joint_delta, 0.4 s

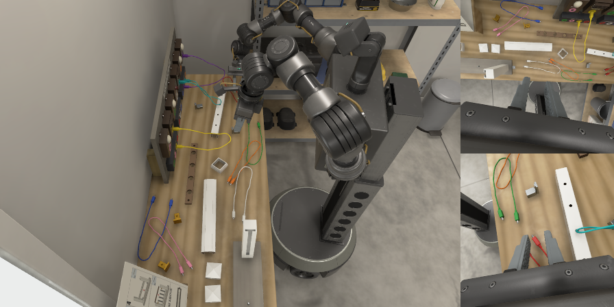R joints 99 56 -127 90 -39 39 -144, 510 -342 900, -6 62 -78, 99 11 0, 26. L joints 166 29 -123 109 -77 52 -21, 414 250 1333, 20 0 -98, 0 -100 0, 26. Torso joints 737. Base. Camera 316 911 2101, 11 -58 -81, -98 -18 0

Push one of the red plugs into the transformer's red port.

R474424445401493603353500 L501500501501500501501500
